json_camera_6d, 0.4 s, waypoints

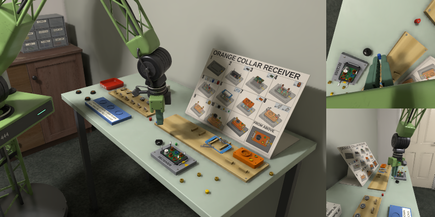R -10 57 1043, 7 83 55, 6 -55 83, 6. Camera 1410, -1 -89 -46
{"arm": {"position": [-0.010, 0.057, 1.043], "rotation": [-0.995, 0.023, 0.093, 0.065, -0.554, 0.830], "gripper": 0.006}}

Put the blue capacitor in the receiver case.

{"arm": {"position": [0.009, 0.071, 1.000], "rotation": [-0.945, 0.327, -0.021, -0.259, -0.703, 0.663], "gripper": 0.000}}
